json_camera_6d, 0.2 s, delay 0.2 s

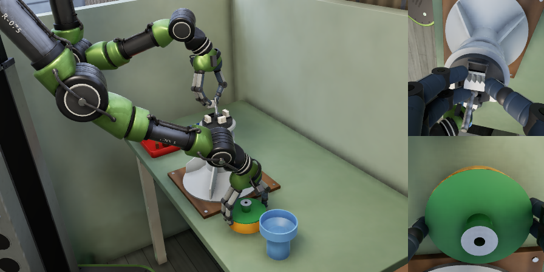R 119 204 1113, 8 88 47, -89 28 -37, 100, tips 0 -57 145, 12 60 147, -12 60 147. L 20 -109 1219, 8 97 24, 87 -19 46, 14, tips 0 17 145, 12 -17 147, -12 -12 145. Base. Camera 759, -8 -88 -47
{"right": {"position": [0.119, 0.204, 1.113], "rotation": [0.457, 0.387, -0.801, -0.885, 0.283, -0.369], "gripper": 0.100, "thumb": [0.000, -0.057, 0.145], "index": [0.012, 0.060, 0.147], "middle": [-0.012, 0.060, 0.147]}, "left": {"position": [0.020, -0.109, 1.219], "rotation": [-0.490, -0.173, 0.854, 0.868, -0.192, 0.459], "gripper": 0.014, "thumb": [0.000, 0.017, 0.145], "index": [0.012, -0.017, 0.147], "middle": [-0.012, -0.012, 0.145]}, "base": [0.000, 0.000, 0.000]}

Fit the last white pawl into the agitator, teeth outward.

{"right": {"position": [0.119, 0.203, 1.113], "rotation": [0.457, 0.387, -0.801, -0.885, 0.283, -0.369], "gripper": 0.085, "thumb": [0.000, -0.039, 0.146], "index": [0.012, 0.044, 0.148], "middle": [-0.012, 0.043, 0.148]}, "left": {"position": [0.022, -0.096, 1.223], "rotation": [-0.445, -0.176, 0.878, 0.892, -0.171, 0.418], "gripper": 0.000, "thumb": [0.000, 0.013, 0.144], "index": [0.012, -0.011, 0.145], "middle": [-0.012, -0.012, 0.145]}, "base": [0.000, 0.000, 0.000]}
